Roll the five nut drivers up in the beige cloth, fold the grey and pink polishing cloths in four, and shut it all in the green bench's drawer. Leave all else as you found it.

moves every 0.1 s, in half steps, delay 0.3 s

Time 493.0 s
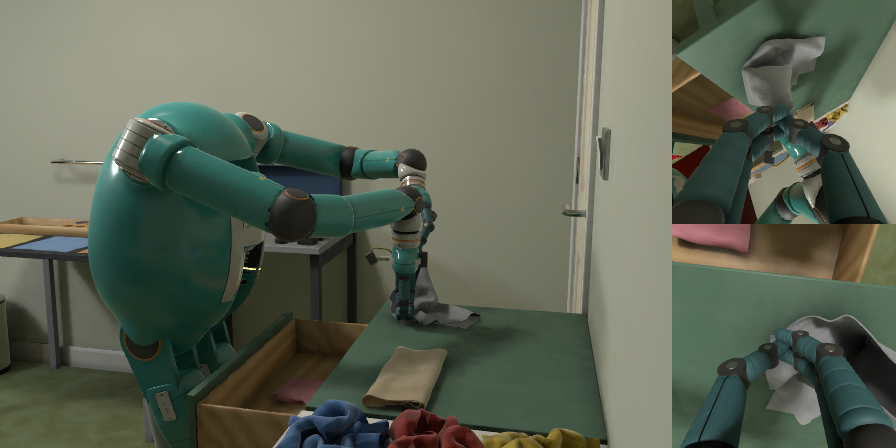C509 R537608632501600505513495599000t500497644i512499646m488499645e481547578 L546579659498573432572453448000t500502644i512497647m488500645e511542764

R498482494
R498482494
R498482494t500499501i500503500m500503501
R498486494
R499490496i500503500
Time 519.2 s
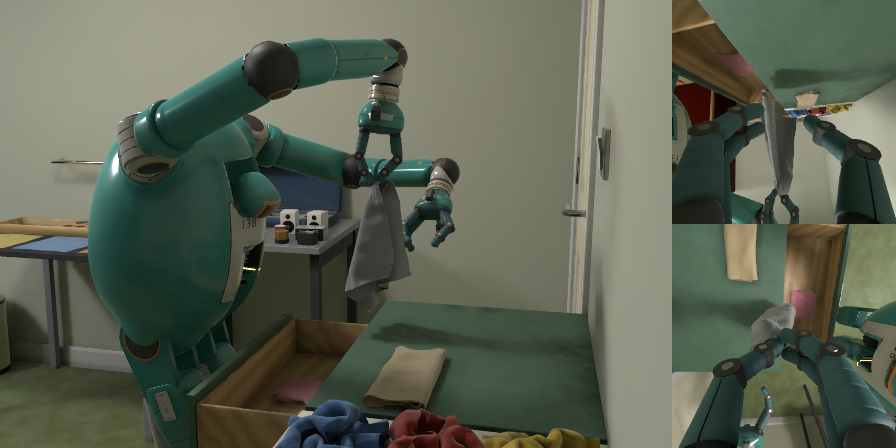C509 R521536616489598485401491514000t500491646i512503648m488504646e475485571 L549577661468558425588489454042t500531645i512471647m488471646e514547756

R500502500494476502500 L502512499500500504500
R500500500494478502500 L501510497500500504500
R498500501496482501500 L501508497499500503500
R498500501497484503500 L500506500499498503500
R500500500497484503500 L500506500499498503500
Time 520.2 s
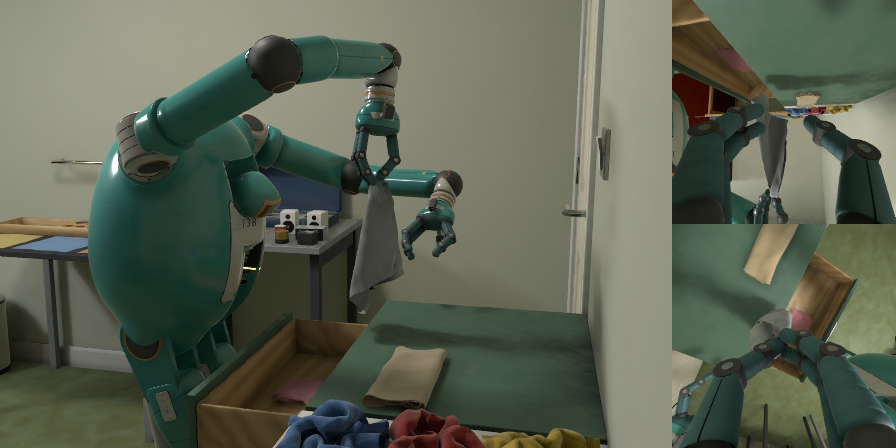C509 R520536616492596472405485474000t500491646i512503648m488504646e476482575 L550582660465553423590494456042t500531645i512471647m488471646e513551753

hold
hold
hold
hold
R500500500500498500500 L499500496500502500500t500498500i500503500m500502500
R498500501500494500500 L498500494501504502500t500496500i500505500m500505500
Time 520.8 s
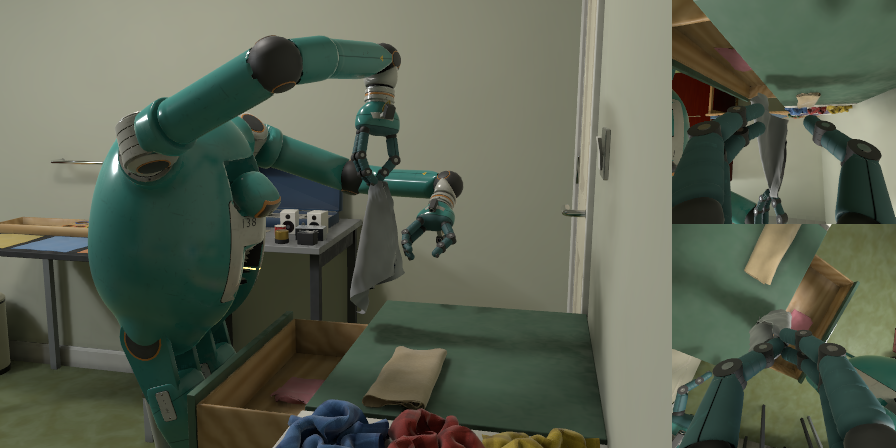C509 R520536616492596472405485474000t500491646i512503648m488504646e476482575 L550582660465553423589494456042t500531645i512471647m488471646e513551753

R498500501500494500500e496492500 L497498493499506503500t500496500i500505500
R500500500500494500500 L497496493498506501500t500496500i500504500m500504500
R500498500500492500500 L494496491498506501500t500498500m500501500
R498498501500490500500 L494496490501508502500t500494499i500505499m500504499
R498500501500490500500 L495496487501510502500t500499500i500501500m500501500
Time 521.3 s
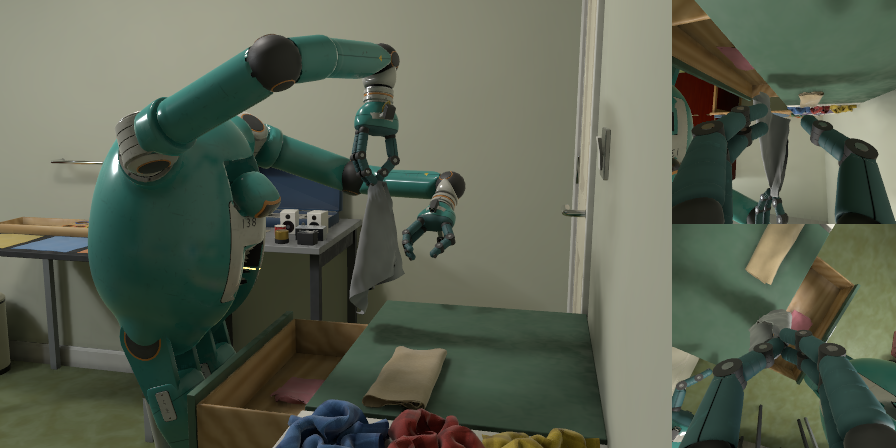C509 R520536616493596472406484470000t500491646i512503648m488504646e475481575 L549582659462552424588495452034t500527645i512475647m488476646e514551751

R498502501500490500500 L495494487499512503500t500494499i500505499m500505499
R498502501500488500500 L493494488499512503500t500501501i500499501m500499501
R498500501500488500500 L492496486499512503500
R498498501500488500500 L492494486499512503500
R498500501500488500500 L492494486499512503500i500499500m500499500
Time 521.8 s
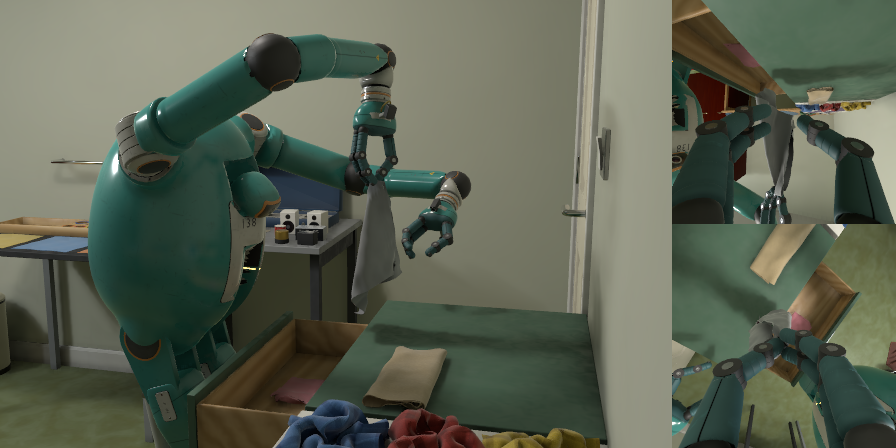C509 R520536616496596471409485461000t500491646i512503648m488504646e475481574 L547580656453551428583497444025t500522645i512479646m488479646e516550745

R497500499500488500500 L492496486499510503500
R497500499500488500500 L492496486500512504500
R498500501500488500500 L492494486499512503500
R498500501500488500500 L492494486499512503500
R498500501500488500500 L492496486499512503500
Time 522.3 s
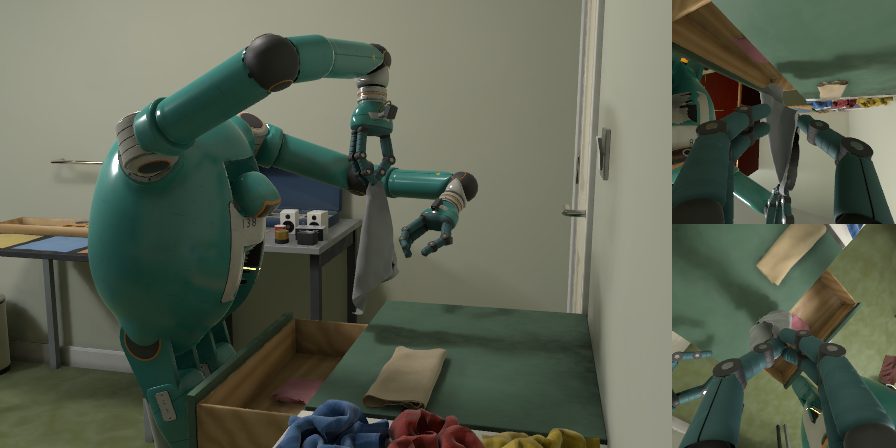C509 R519536616499596471414484452000t500491646i512503648m488504646e474482573 L545579652445549432577498437029t500524646i512478647m488477647e518549739

R498500501500488500500 L492494486499512503500
R498500501500488500500 L492494486499512503500
R498500501500486500500 L492496486499512503500
R498500501500488500500 L494496485499512503500
R498500501500488500500 L494496485499512503500
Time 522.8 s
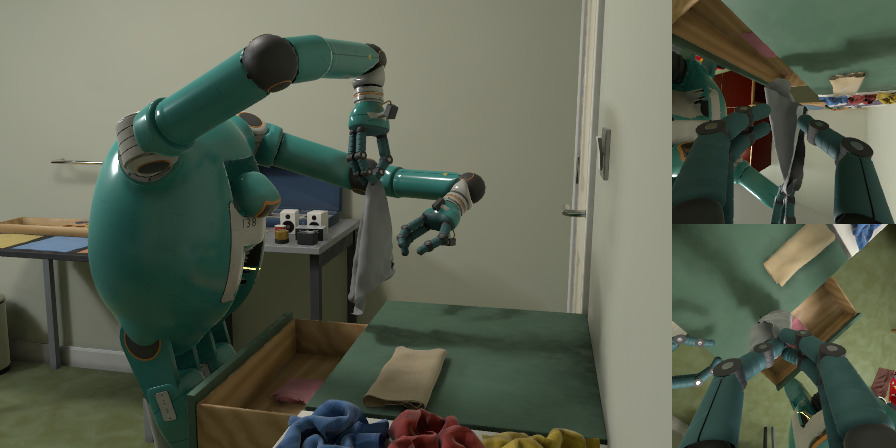C509 R519536616503596471421484441000t500491646i512503648m488504646e474482572 L543577648436546439569499427029t500524646i512477647m488477647e520547728

R498500501500488500500 L492494486499512503500
R497500499500488500500e494494496 L492494486499510503500
R497500499500488500500 L492494486499510503500
R498500501500488500500 L493496488499512503500
R498500501500490500500 L493496488501512502500
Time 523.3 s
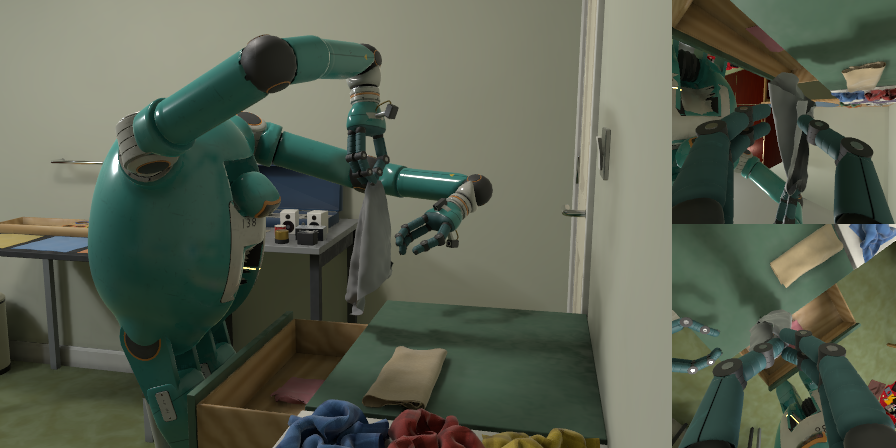C509 R518536617506596472428484432000t500491646i512503648m488504646e473482571 L541576645428543445560499420029t500524646i512477647m488477647e521544718

R500500500500492500500 L493496488501510502500
R500500500500492500500 L494496491499508503500
R498500501500492500500 L495496493498506501500
R498500501500494500500 L495496493500506500500
R498500501500496500500 L497498493
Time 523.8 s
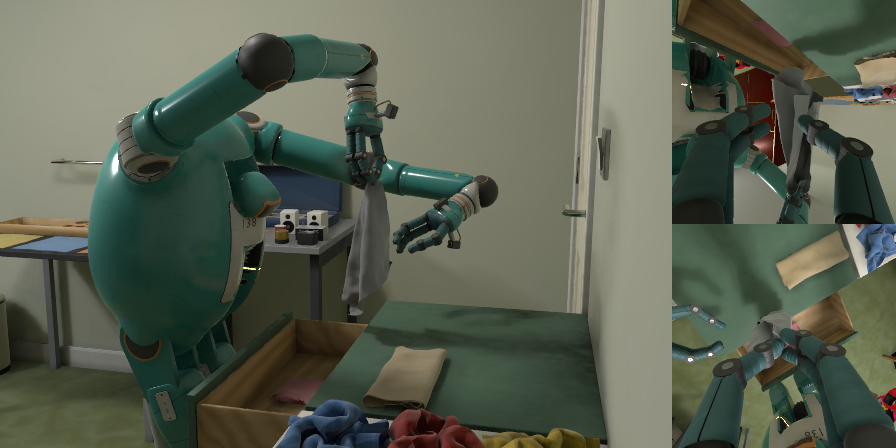C509 R518536617509596472435484426000t500491646i512503648m488504646e472482570 L539575642422541452552500415029t500524646i512477647m488477647e521541707

L499500496501502502500
R500500500500498500500 L500500500
hold
hold
hold
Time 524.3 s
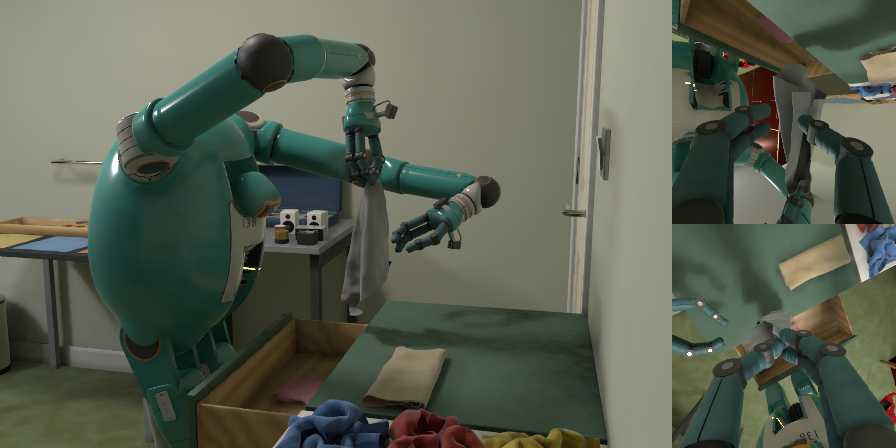C509 R518536617510596473438484423000t500491646i512503648m488504646e472482569 L538574640421541455550501413029t500524646i512477647m488477647e520539702

L500502500498498501500
L498502501498494501500
L496502501498492501500
L496502501498490501500
L496502500497488503500
L494502500497488503500
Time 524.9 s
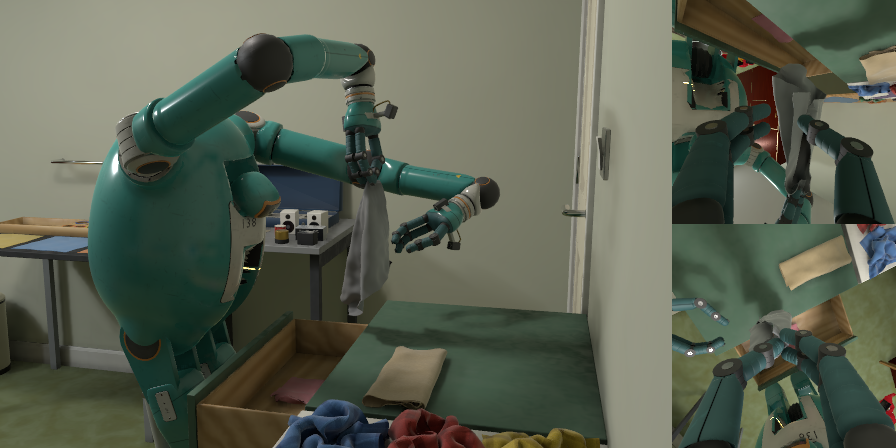C509 R518536617510596473438484423000t500491646i512503648m488504646e472482569 L538574640422540452552500415029t500524646i512477647m488477647e520542708

L494504500497486503500
L494504500495484504500
L492504501495484504500
L492502501495482504500
L492504501495482504500
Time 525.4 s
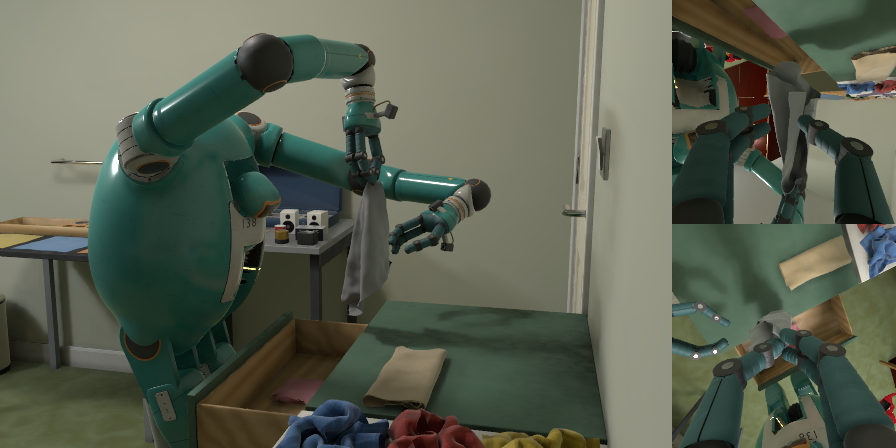C509 R518536617510596473438484423000t500491646i512503648m488504646e472482569 L537575640427537443562499421029t500524646i512477647m488477647e520549720

L492504501495482504500
L492504501495484504500
L492504501495484504500
L491504499495482504500
L491502499495482504500
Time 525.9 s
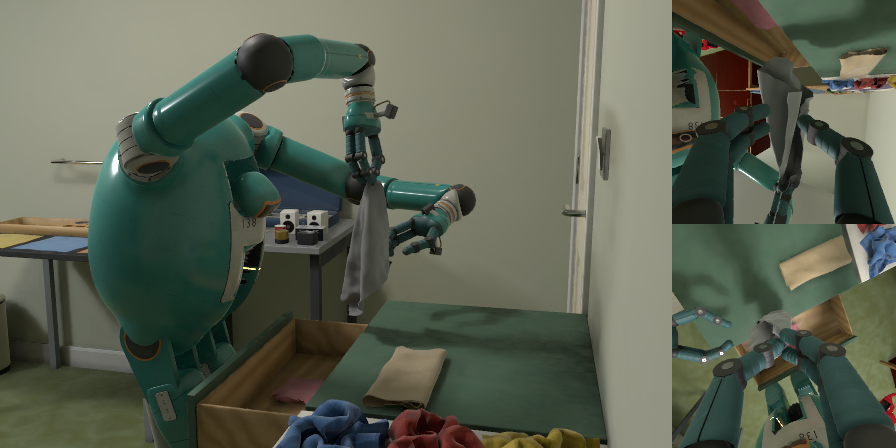C509 R518536617510596473438484423000t500491646i512503648m488504646e472482569 L534576640436532430574499432029t500524646i512477647m488477647e516556732

L492502501495482504500
L492504501495484504500
L491506499495484504500
L490504497495482504500
L490504497497482503500
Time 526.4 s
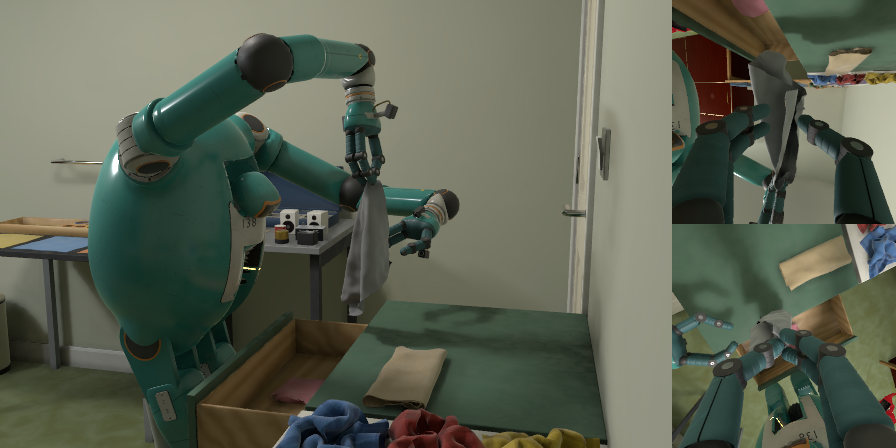C509 R518536617510596473438484423000t500491646i512503648m488504646e472482569 L532577640448527419584499445029t500524646i512477647m488477647e512562742

L490504497496482501500
L490504495496482501500
L489504494496482501500
L489504494496484501500
L489504494496484501500
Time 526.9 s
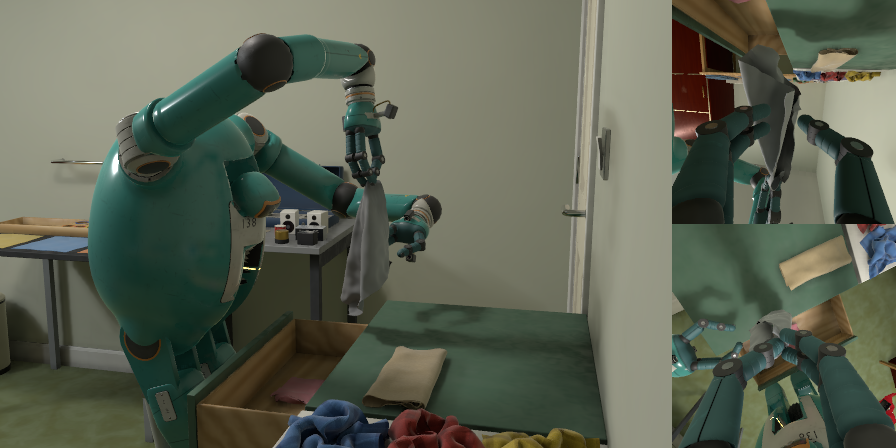C509 R518536617510596473438484423000t500491646i512503648m488504646e472482569 L530578639461523411592499460029t500524646i512477647m488477647e506566750

L492504495496486501500
L492504495496488500500
L492504497496488501500
L492504497498488501500
L494502496498492501500
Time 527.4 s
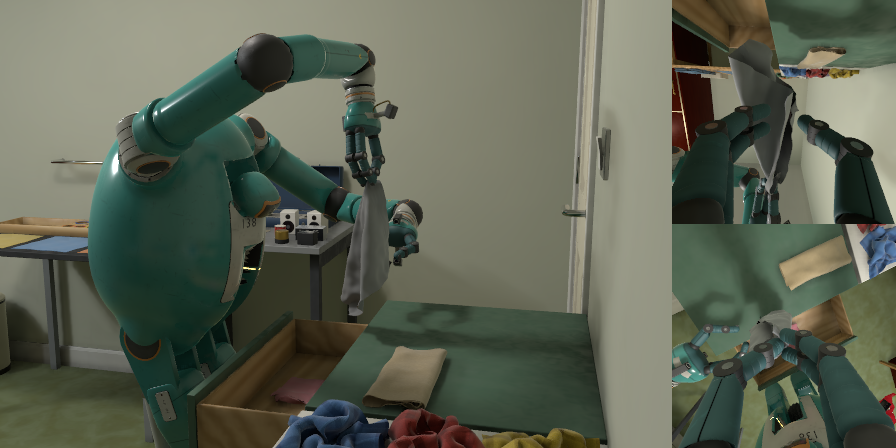C509 R518536617510596473438484423000t500491646i512503648m488504646e472482569 L528579637474519405596500474030t500524646i512477647m488477647e501570754

L495500498498494501500
L497500499
hold
hold
L500502494
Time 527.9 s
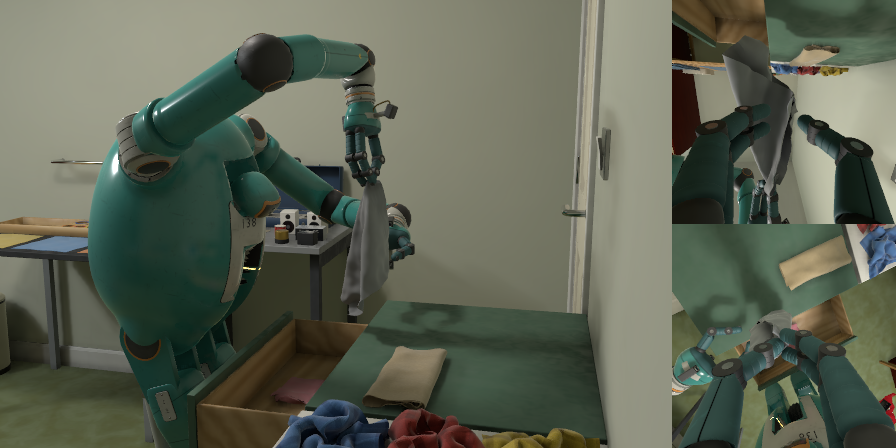C509 R518536617510596473438484423000t500491646i512503648m488504646e472482569 L526579636482517403598500482030t500524646i512477647m488477647e499571757

L499502487
L498502484
L496504480500498500500
L496504480
L496504480
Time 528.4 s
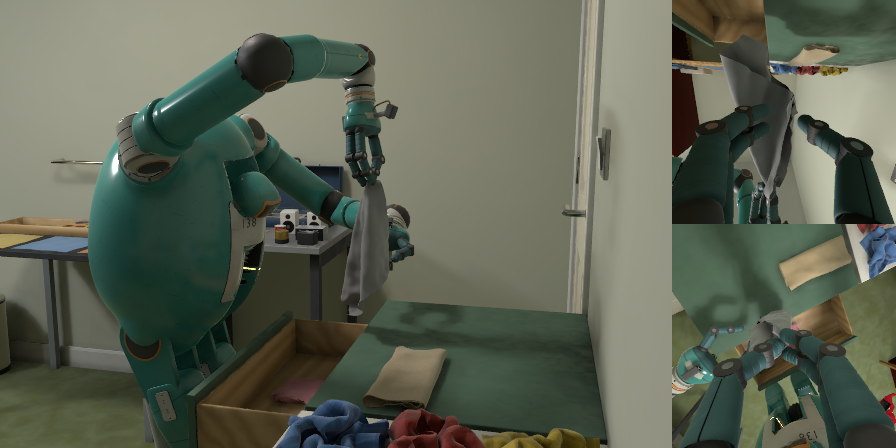C509 R518536617510596473438484423000t500491646i512503648m488504646e472482569 L526580634482517403598500482030t500524646i512477647m488477647e499571755

L496502478
L496502478
L497500482
L497500488
L498500494
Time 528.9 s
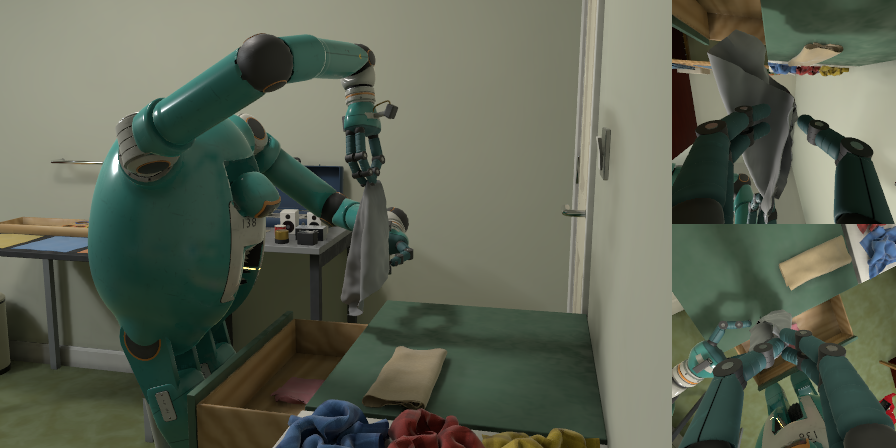C509 R518536617510596473438484423000t500491646i512503648m488504646e472482569 L525580628483517403598500483030t500524646i512477647m488477647e501572751

hold
hold
Lt500495500i500505500m500504500
Lm500505500
Lt500494500i500505500m500505500
Lt500494500i500506500m500505500
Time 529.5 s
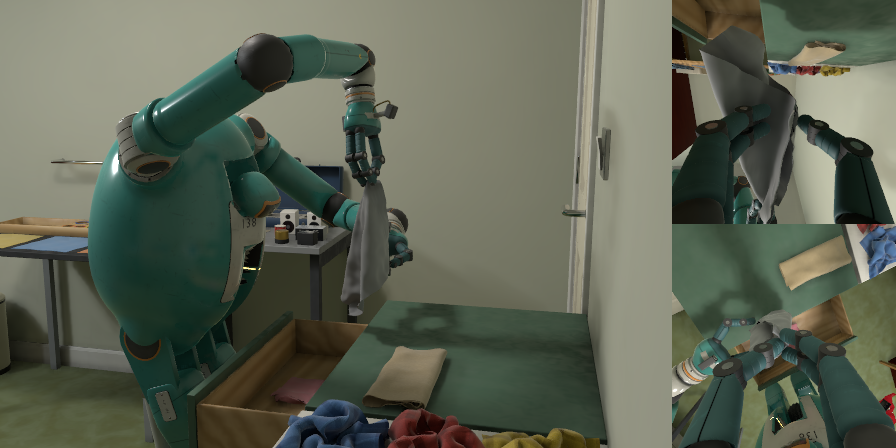C509 R518536617510596473438484423000t500491646i512503648m488504646e472482569 L525580626483517403598500483029t500524646i512477647m488477647e501572750

Lt500494500i500505500m500505500
Lt500494500i500505500m500505500
Lt500494500i500506500m500505500
Lt500494500i500506500m500505500
Lt500494500i500506500m500505500
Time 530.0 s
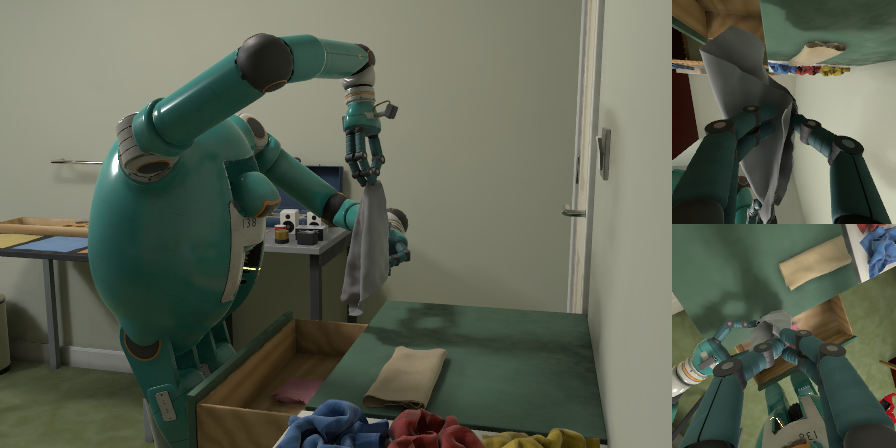C509 R518536617510596473438484423000t500491646i512503648m488504646e472482569 L525580626483517403598500483011t500514646i512486647m488485647e502572750

Lt500494500i500506500m500505500
Lt500494500i500506500m500505500
Lt500494500i500506500m500505500
Li500507499m500506500
Lt500497499m500506500
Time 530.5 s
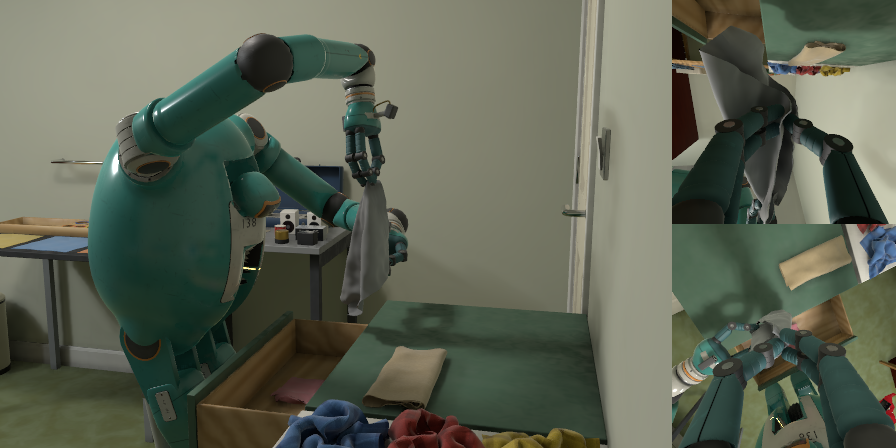C509 R518536617510596473438484423000t500491646i512503648m488504646e472482569 L525580626483517403598500483000t500506646i512493648m488492647e501572750

Li500505498m500507499
Lt500490496i500509496m500506497
Lt500485493i500512494m500508495
Lt500481491i500515493m500511494
hold
Lt500483491
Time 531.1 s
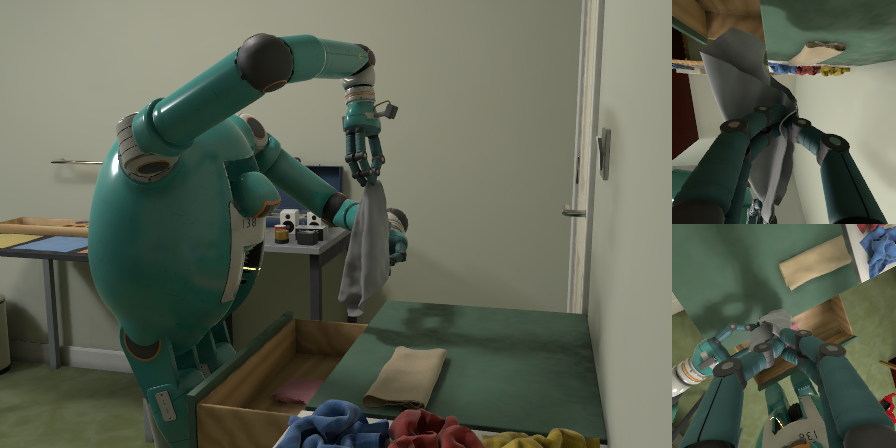C509 R518536617510596473438484423000t500491646i512503648m488504646e472482569 L525580626483517403598500483000t500505647i512494648m488495648e501572750

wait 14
R502500499502502499500 L501498502503500501500
R501500497502506499500 L501496504504500500500
R501500497502508499500 L502494506506500498500
R501500497504508499500 L503494507507502497500
R501500497504508499500 L504494509508502499500
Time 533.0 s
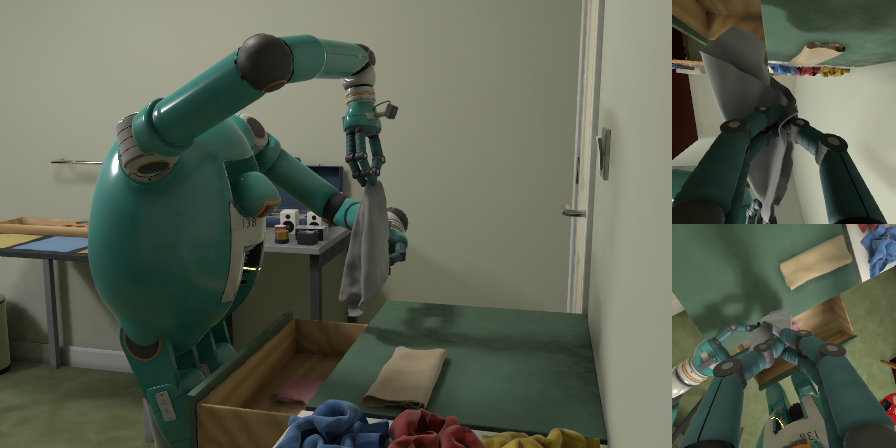C509 R518536617510596473437485424000t500491646i512503648m488504646e472482569 L525580627483518403599500483000t500504647i512495648m488495647e502572750

R500500496504508499500 L504492509508500499500
R500500496504508500500 L504492509508500499500
R500500496506510500500 L502490510510500498500
R500500496506512498500 L503490512510502498500
R500498496506512498500 L503490514512502497500
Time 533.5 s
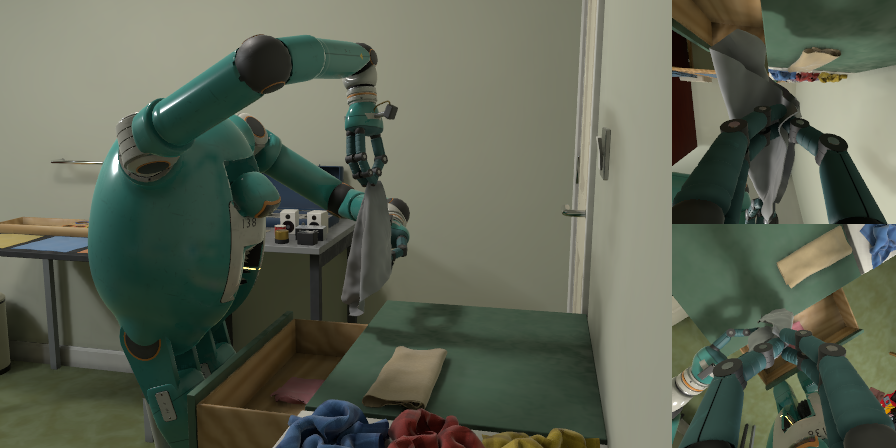C509 R518536616508597476431488429000t500491646i512503648m488504646e471482568 L526578629483526405598500482000t500504647i512495648m488495647e506565753

R502500495506514498500 L503490514512502497500
R502500495506514498500 L505486513512502497500
R502500495508514499500 L505486513514502497500
R502500495508516499500 L504486516514500497500
R502500493507516497500 L504488516514500497500
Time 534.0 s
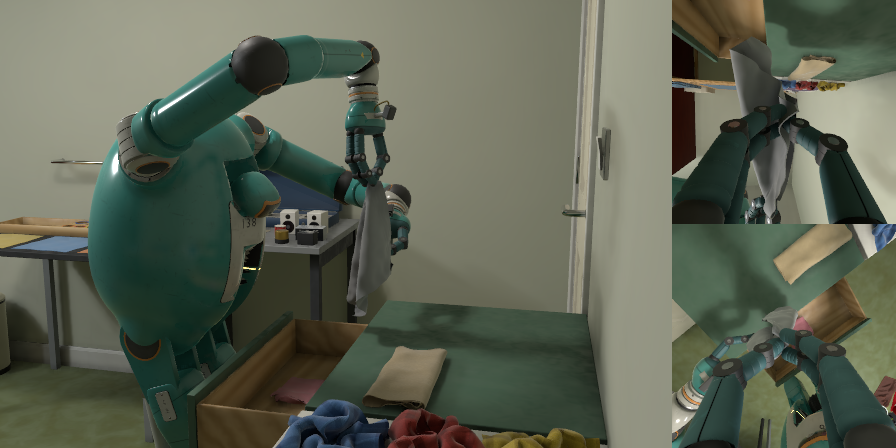C509 R518536614507598480422493437000t500491646i512503648m488504646e470483565 L527576633482536409598500481000t500504647i512495648m488495647e510556755

R502500493507516497500 L504488516514502499500
R502500493507516497500e490496491 L504486516516502498500
R502502495508514499500 L506486515516502496500
R500502496508514499500 L506486515514502497500
R500504496510514498500 L504486516514502497500
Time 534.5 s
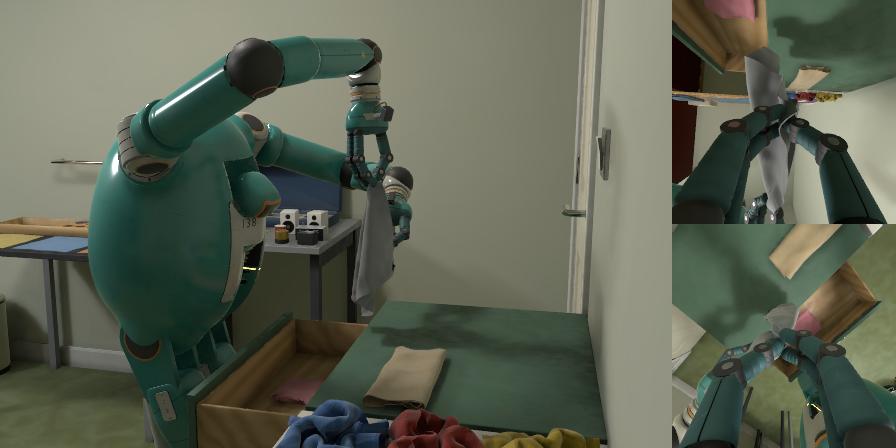C509 R519536613507599486414499448000t500491646i512503648m488504646e468484563 L527573637482547414598500480000t500504647i512495648m488495647e513548757

R502504495509514496500 L503484512514500497500
R502504493509516496500 L504484509516500496500
R500504494510516498500 L504484509515502494500
R500504494510514498500 L504482509513502495500
R502504495509514496500 L504484509513500495500
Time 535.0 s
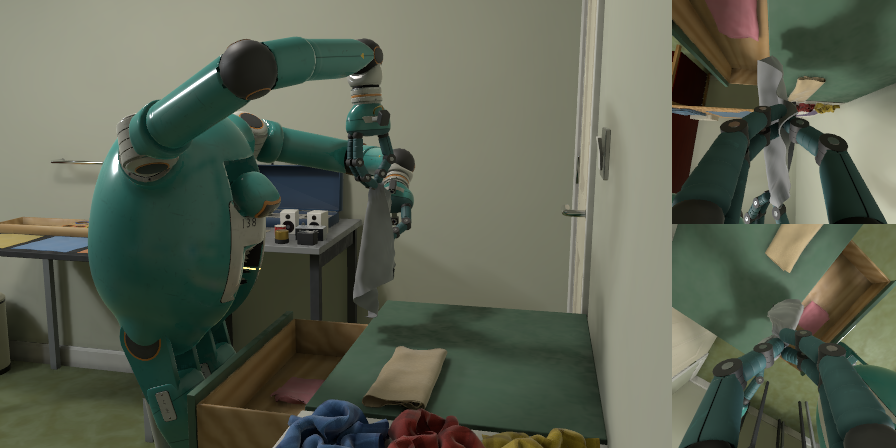C509 R519537612508600494408505462000t500491646i512503648m488504646e465485559 L529569641483560422598500479000t500504647i512495648m488495647e516536757

R502504495509514496500 L504482509515500494500
R500504494510514498500 L501482508515500494500
R500504494510514498500 L503484507513500495500
R500504496510514498500 L504484509513502495500
R500504496510514498500 L504482509515502494500
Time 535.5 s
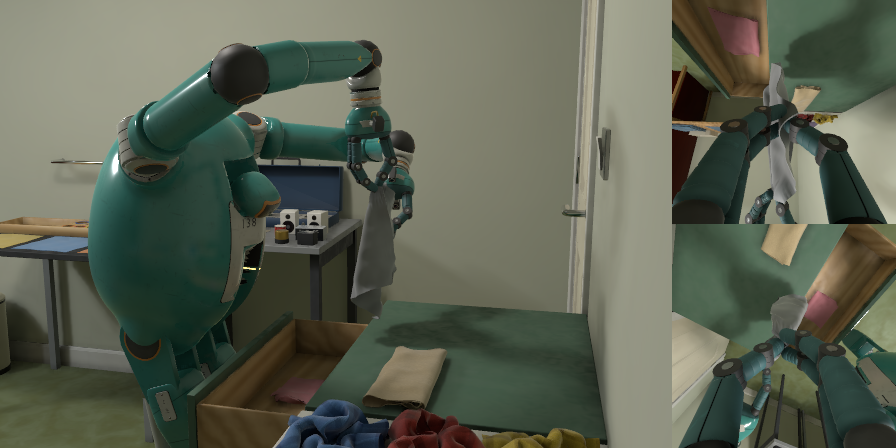C509 R520539610510600502404510475000t500491646i512503648m488504646e462487555 L530564644486571431598497478000t500504647i512495648m488495647e518528755

R502504495509516496500 L504482509515500494500
R502504493509516496500 L503484507513500495500
R500506496510514498500 L503484507513500495500
R500506496513512499500 L503484507515500494500
R502506495515510500500e484504487 L502482506516500496500
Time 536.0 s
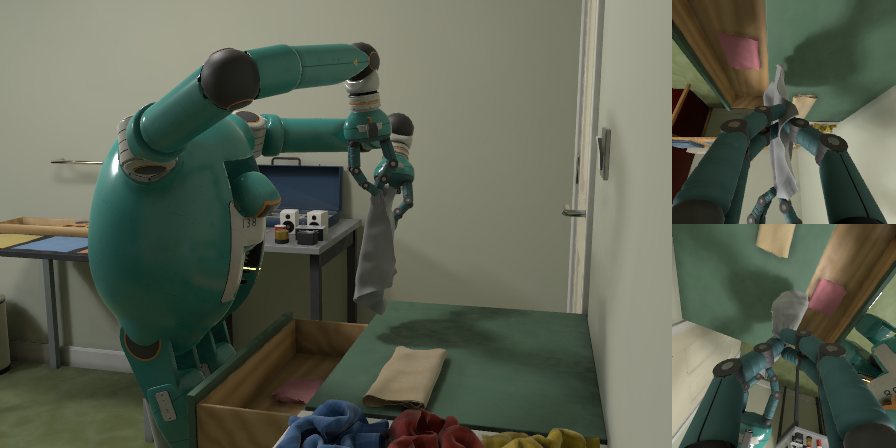C509 R520540609513599510401514490000t500491646i512503648m488504646e459489551 L531560646490580440597495477000t500504647i512495648m488495647e519521753

R502506495515510500500 L503482503514502497500
R500506496513512499500 L503482501513502495500
R500508496513512499500 L503482501515500494500
R502506495513510501500 L503482501515500494500
R502506495513510501500 L502482499513500495500
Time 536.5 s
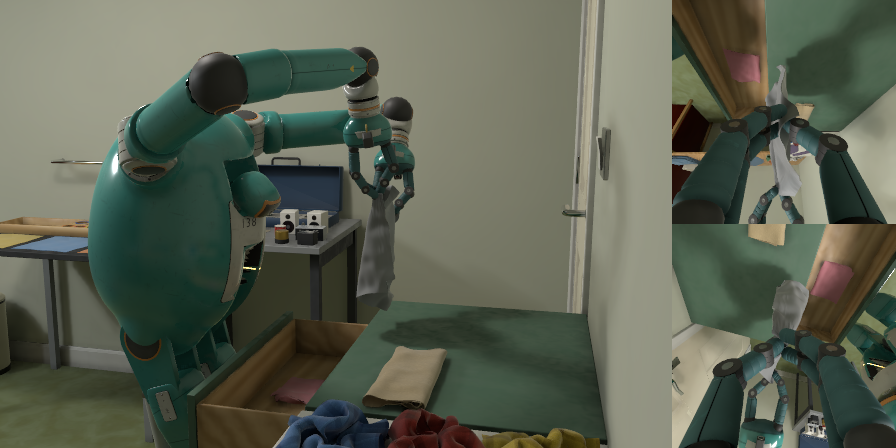C509 R520541608515597520401514503000t500491646i512503648m488504646e455491547 L532555648493587451597494475000t500504647i512495648m488495647e521514748

R501506497515510500500 L502482499513500495500
R501506497513510499500 L502482499513500495500
R500506496511508500500 L502486499511500496500
R500506496511508500500 L503486501511500496500
R501506497511508500500 L503486501511500496500
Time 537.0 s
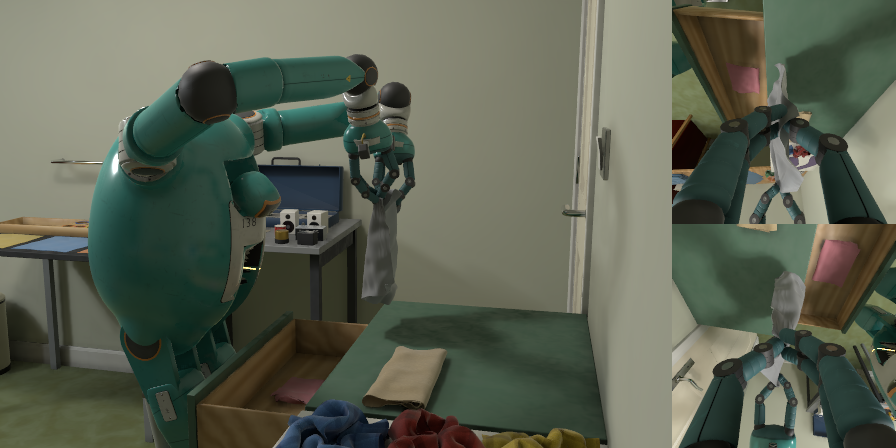C509 R521543607517594531402513514000t500491646i512503648m488504646e452494543 L532551648497593463596493474000t500504647i512495648m488495647e522508742

R501504497511508500500 L500488500509500496500
R501504497509508501500 L500488500507500497500
R501504497509506501500 L503490501507500497500
R501504497508504499500 L502490499507500497500
R501502497506504500500 L500492500507500497500
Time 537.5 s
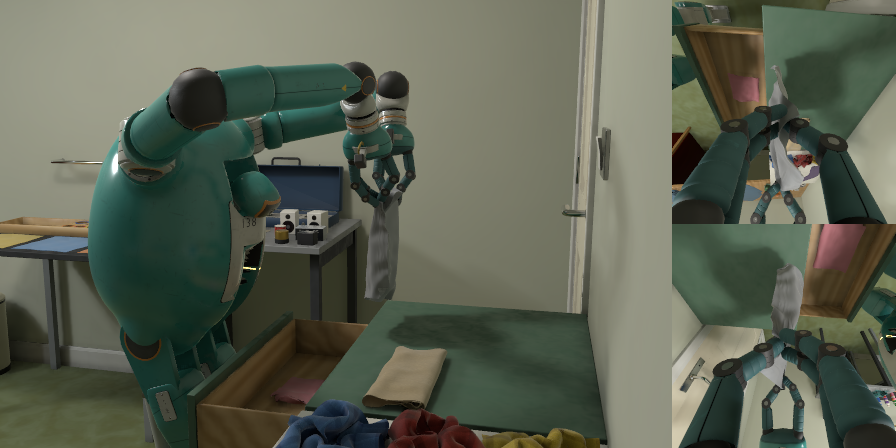C509 R521544607519590538403510523000t500491646i512503648m488504646e449497541 L533547649500596472596492474000t500504647i512495648m488495647e522503738

R499502498504506500500 L500492500506500498500
R499502498504504500500 L503494501506500498500
R500502500
hold
hold
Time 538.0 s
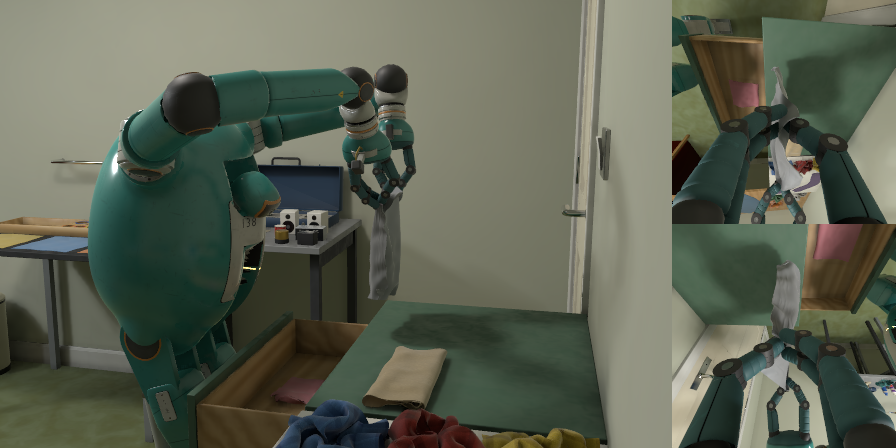C509 R521545606520588543404509527000t500491646i512503648m488504646e447498539 L533545649503597478596491473000t500504647i512496648m488495647e522501735

R500500500
hold
hold
hold
hold
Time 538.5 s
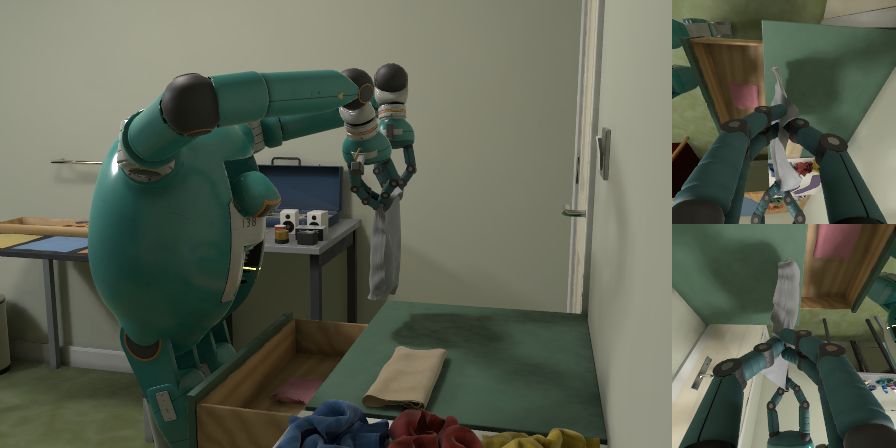C509 R521545606520588543404509527000t500491646i512503648m488504646e447498539 L533545649503597478596491473000t500504647i512496648m488495647e522500734

hold
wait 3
R507502497500504500500 L506500498499500498500
R514502497499506498500 L513502495499500496500
R519504495499508496500 L521504494500500494500
R525504492497510497500 L525504492500500494500
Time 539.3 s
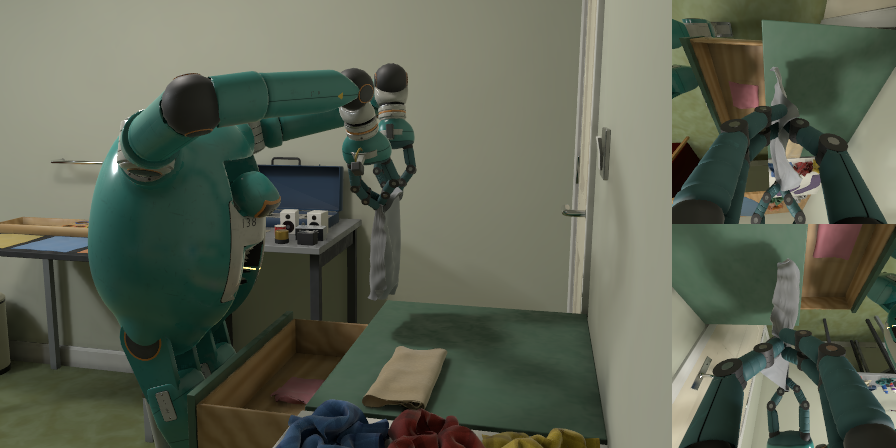C509 R522545606521588543405509528000t500491646i512503648m488504646e447498539 L534545649503597478596491473000t500504647i512496648m488495647e522500734

R531504490497512497500 L531504490499500492500
R535504491496514495500 L535506491498500490500
R536506488496516495500e512492508 L537506490499500487500
R537506490496516495500 L537506490499500487500
R537506490496514495500 L537506490498500490500
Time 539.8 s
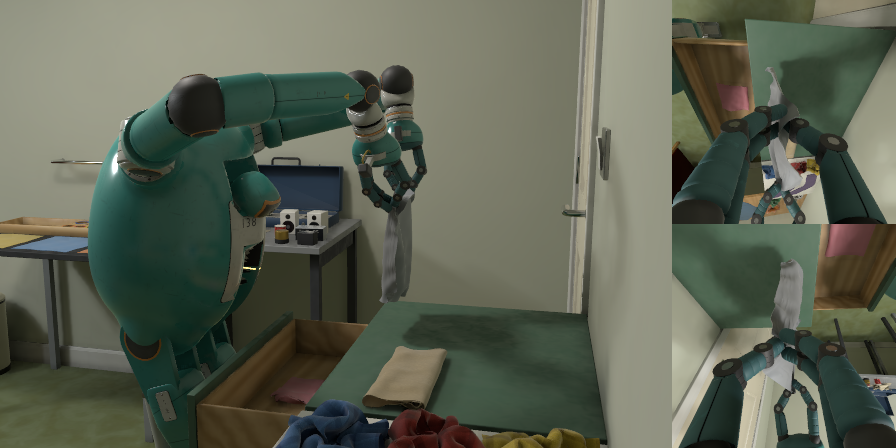C509 R529546604528588538408513537000t500491646i512503648m488504646e450499541 L541546646510597477595484473000t500504647i512496648m488495647e523501732

R537506490496514495500 L539506489498500490500
R536508488496516495500 L539508489499500487500
R536510488496516495500 L539510489499500487500
R536514488499516496500 L536514488497500488500
R537516490499516496500 L534516489498500490500
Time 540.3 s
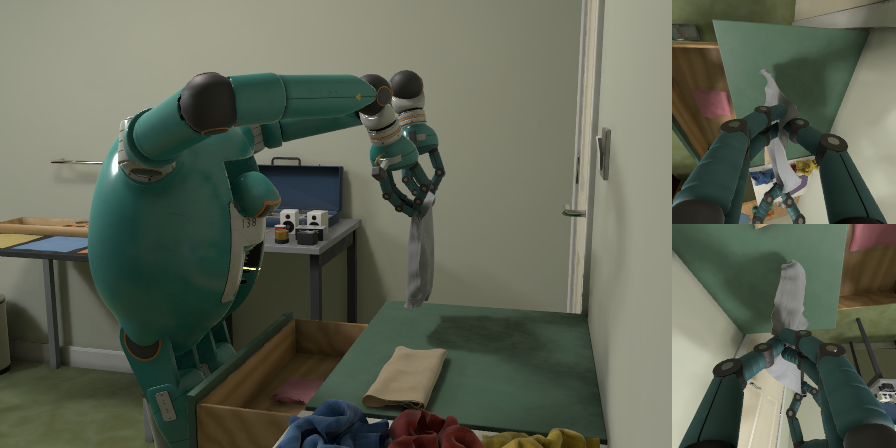C509 R539548601536588531415518549000t500491646i512503648m488504646e454498544 L552548644520595476593474473000t500504647i512496648m488495647e523502729

R537518490499516496500 L535518491498500490500
R535518491499516496500 L535518491500500489500
R535520491500516496500e517502511 L532518489499498487500
R532518489500514496500 L530516488497498488500
R529514491499512496500 L529516491499500492500
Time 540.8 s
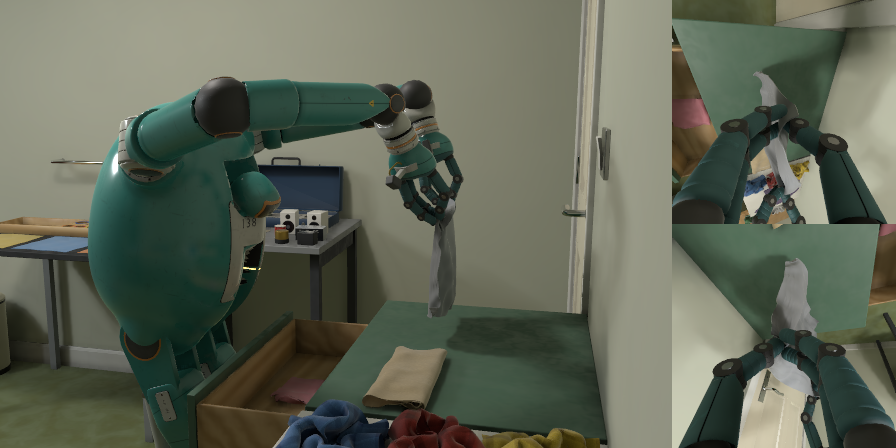C509 R549553598543587523424521561000t500491646i512503648m488504646e459500546 L562553641529592475590465473000t500504647i512496648m488494647e524505726

R525510492499512496500 L526512494499500492500
R522510496499510498500 L519510495
R516510496499508498500 L515508494499500496500
R509506496 L509504496499500496500
hold
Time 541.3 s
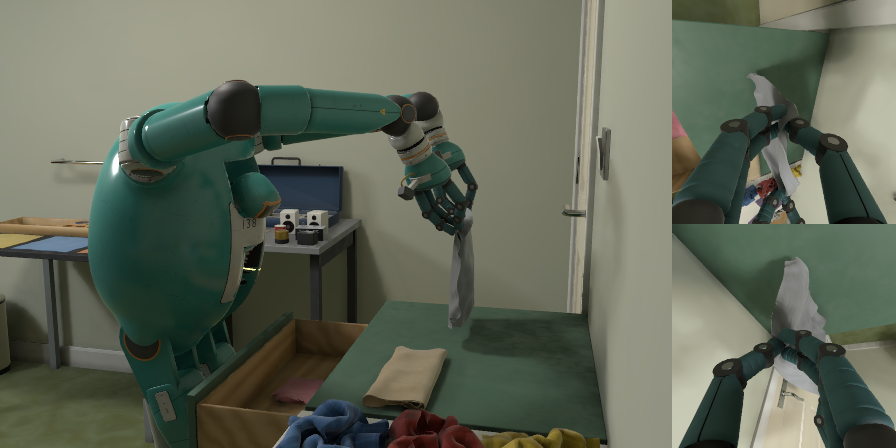C509 R557556596548586518432524569000t500491646i512503648m488504646e463501549 L569556639536590474587457474000t500504646i512496648m488494647e525508724

hold
hold
hold
hold
hold
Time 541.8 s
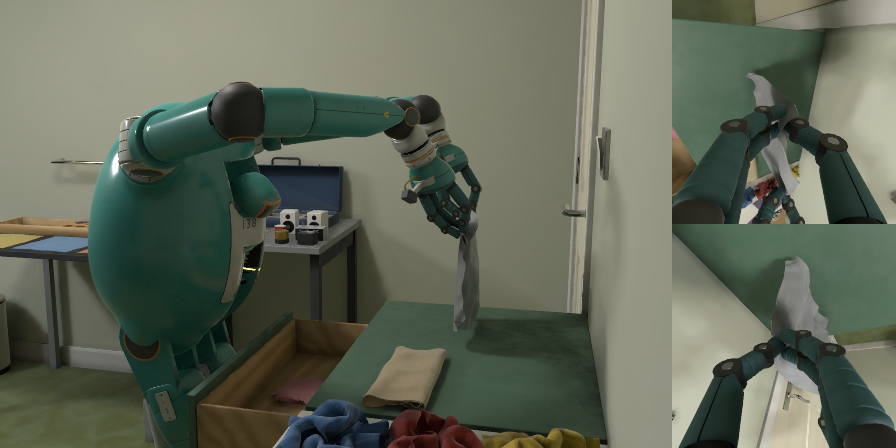C509 R558557595549585517433525570000t500491646i512503648m488504646e464502550 L570557638538589474586456475000t500504646i512496648m488494647e525508724

R500502500
hold
hold
hold
hold
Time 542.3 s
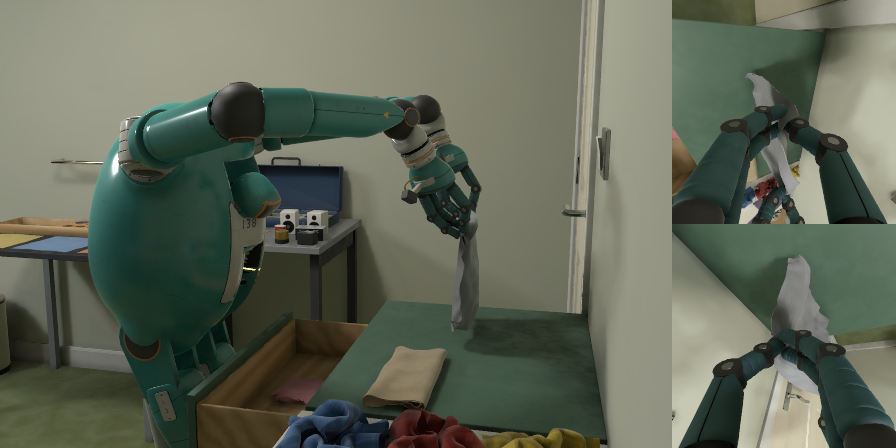C509 R558557595549586517433525570000t500491646i512503648m488504646e464502550 L570557638538589474586456475000t500504646i512496648m488494647e525508724

hold
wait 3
R494502502501500502500 L494504502
R488506503501502502500 L489506504
R484510504501502504500 L485508506501500502500e498494505
R483510505501502504500 L483510505
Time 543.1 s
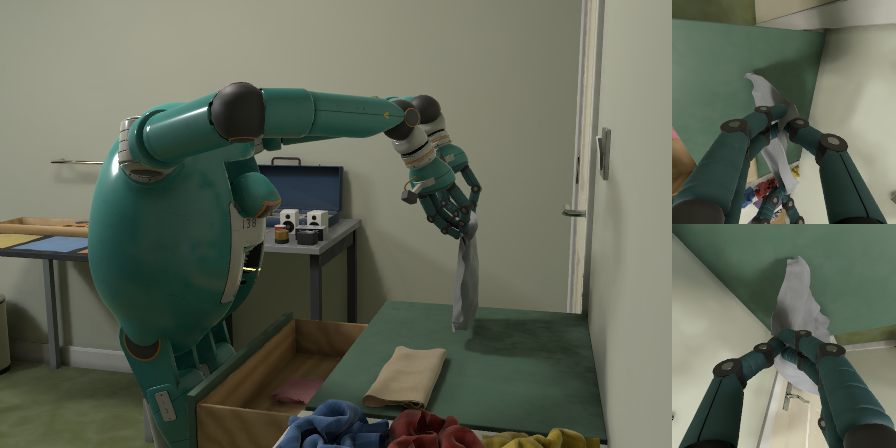C509 R558558596549586517433524570000t500491646i512503648m488504646e464502550 L570557638538589474586456475000t500504646i512496648m488494647e525508724

R481512507500502504500 L478510504503500501500
R477516507500504504500 L477516507
R475516508500504504500 L475514508501498502500
R473514508500504506500 L471516509
R469518510 L469516510501500502500
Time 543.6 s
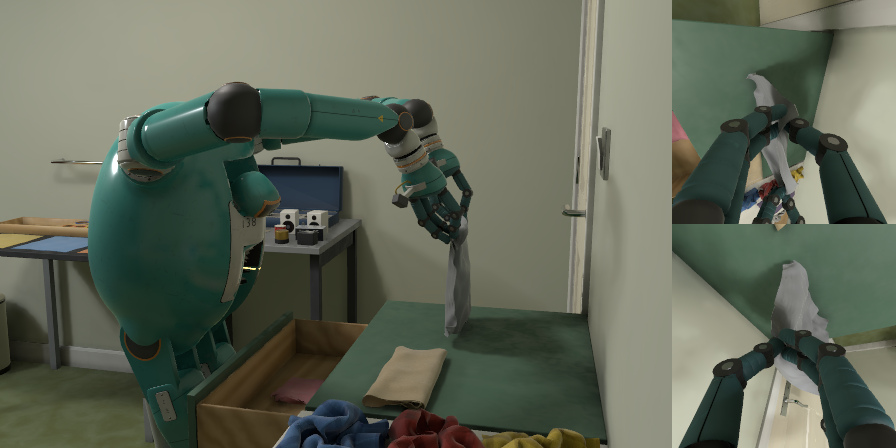C509 R553561597546587516434521572000t500491646i512503648m488504646e462502548 L565560640537590475587457474000t500504646i512496648m488494647e524508726

R469518510 L468518511
R467520509 L467520509501500502500
R467520509 L468520511501500502500
R467520509 L468518511
R468518511e486496491 L466518511501500502500
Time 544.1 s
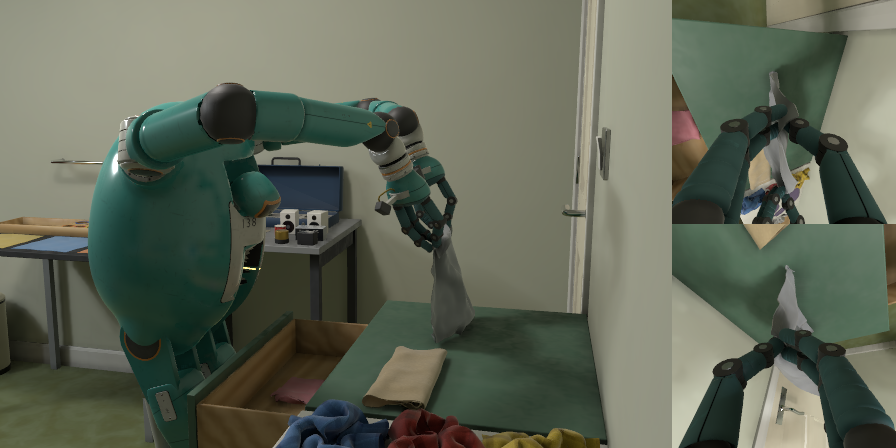C509 R544566599544588516435520573000t500491646i512503648m488504646e459502546 L556565642536590476587458475000t500504646i512496648m488494647e524509730

R468518511 L465520509
R468518511 L467520509501500502500
R467522509 L469520510
R467520509 L469520510501500502500
R467520509 L468520511501500504500
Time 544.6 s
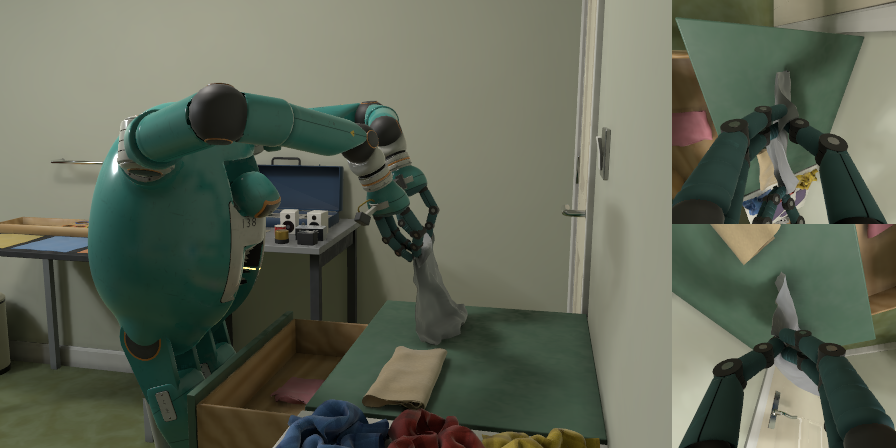C509 R535571602544588516435519573000t500491646i512503648m488504646e455502543 L547570645535591476588460475000t500504646i512496648m488494647e524511733

R469522508 L467522509
R469522510 L467522509
R468520511 L469520508501500502500
R467522509 L469520510e500504506
R467522509 L468522511500500504500e500504504
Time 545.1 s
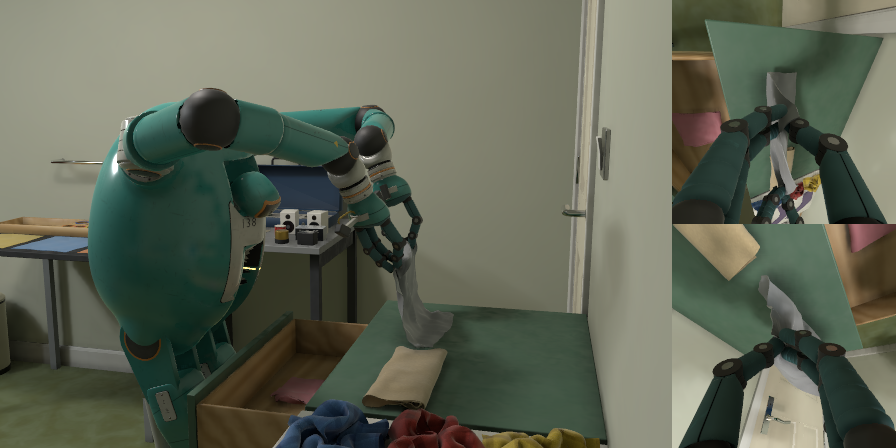C509 R526576605544588516435519573000t500491646i512503648m488504646e453504541 L538576647533591477588461474000t500504646i512496648m488494647e524514735

R469522510499502503500 L467522509
R469520510 L469522510501500502500
R471522509501502504500 L471522509501500504500
R472520506502502506500 L473518508
R475518508 L474518506
